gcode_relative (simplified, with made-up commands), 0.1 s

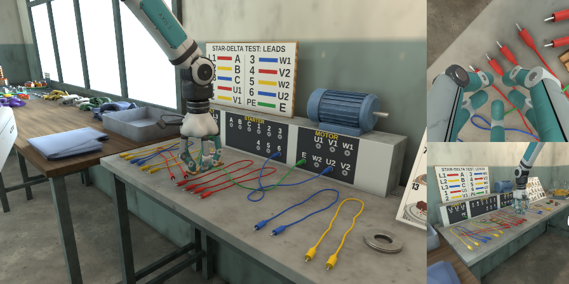R 591 71 82, 0 0 -100, 97 23 0, 28, tips 0 -22 146, 21 -7 147, 13 18 146, -14 18 146, -21 -6 146. Camera 290 -667 403, 40 86 -31, 91 -42 -1

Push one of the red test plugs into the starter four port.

G91 G1 X-2.0 Y-0.4 Z-7.0 A0.0 B0.0 C0.2 S28.6
